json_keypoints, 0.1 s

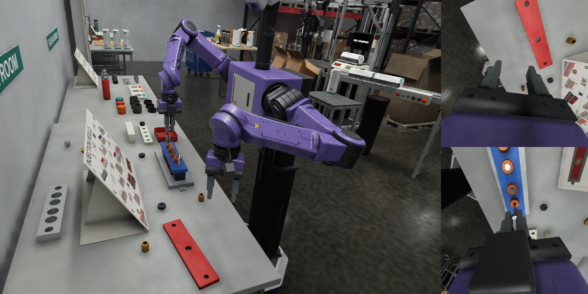R 427 -51 163, 0 0 -100, 100 0 0, 12. L 401 470 179, 0 0 -100, 88 -48 0, 54. Base. Camera 677 1049 635, -37 -82 -44, -93 37 8
{"right": {"points": [427.2, -51.7, 283.0, 411.2, -51.4, 163.1, 442.9, -51.3, 163.0]}, "left": {"points": [400.5, 469.4, 299.4, 433.4, 451.8, 179.6, 368.7, 487.3, 179.3]}, "base": [0.0, 0.0, 0.000]}

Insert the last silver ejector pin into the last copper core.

{"right": {"points": [426.8, -52.9, 276.9, 416.7, -52.5, 156.9, 436.7, -52.5, 156.9]}, "left": {"points": [400.5, 469.5, 299.4, 433.5, 451.9, 179.5, 368.7, 487.3, 179.3]}, "base": [-0.1, 0.0, -0.001]}
